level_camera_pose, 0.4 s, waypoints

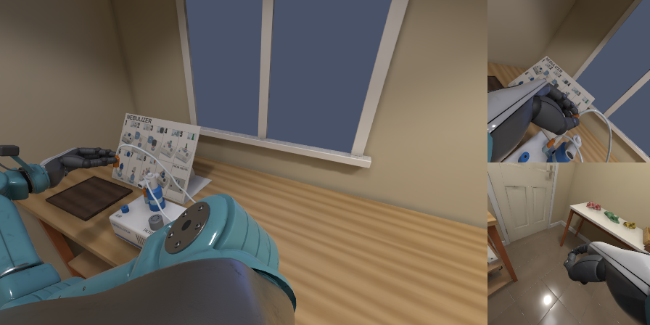R 355 375 -499, -5 93 37, 98 12 -17, 0, tips 33 78 94, 28 110 121, 5 40 64. L -345 250 490, 91 17 39, 39 0 -92, 5, tips 15 -36 124, 23 -53 126, 6 -58 125. Base. Head 85 28. Camera 517, 0 47 88, 100 0 0
R589594125495593537598512483000t500500500i500500500m500500500 L414563372591517539539500408005t500500500i500500500m500500500 B500500500 E500500

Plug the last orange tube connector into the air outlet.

Ri500501500 L409586372581503558558500419000t502481493i498511496m500509495
